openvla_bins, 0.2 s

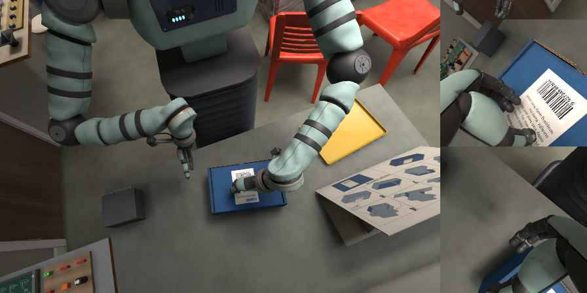R -99 75 664, 14 96 23, -8 -22 97, 57, tips 12 4 105, 18 74 105, 3 74 105. L 82 132 696, 12 36 92, 99 -15 -7, 34, tips 12 -16 104, 18 -63 105, 3 -63 105. Base. Camera 803, -11 -36 -93

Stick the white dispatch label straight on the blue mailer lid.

128 127 128 128 128 128 182 128 128 128 128 128 128 128 128 128 125 100 142 128 128 128 107 128 128 128 128 128 128 128 128 128 128 128 128
